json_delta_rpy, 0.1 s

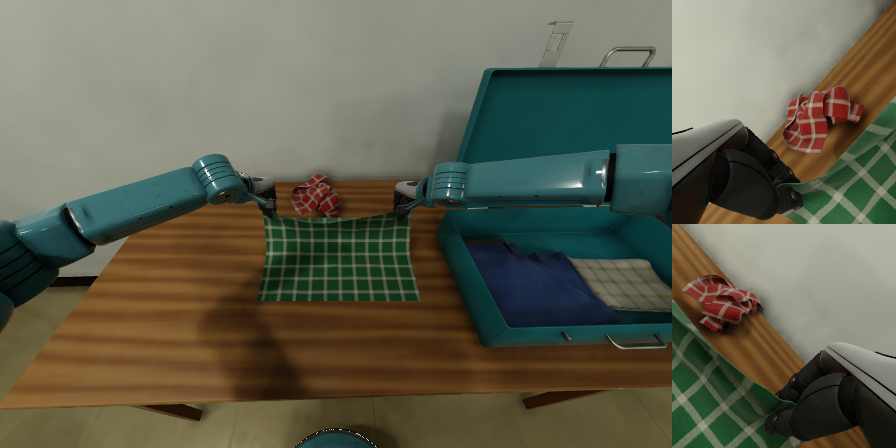R 636 -172 115, 9 2 -100, 98 19 9, 0, tips 14 40 126, 21 50 126, 4 49 126. L 632 175 130, 9 -2 -100, -99 14 -9, 0, tips 14 -40 125, 21 -51 126, 4 -50 125. Base. Head 0 46. Camera 166 0 560, 70 0 -72, 0 -100 0

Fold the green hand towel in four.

{"right": {"position": {"x": -1.3, "y": -1.2, "z": -2.7}, "rotation": {"roll": 1.1, "pitch": 0.0, "yaw": -1.3}}, "left": {"position": {"x": -0.9, "y": 1.2, "z": -2.9}, "rotation": {"roll": -1.6, "pitch": 0.0, "yaw": 1.1}}}
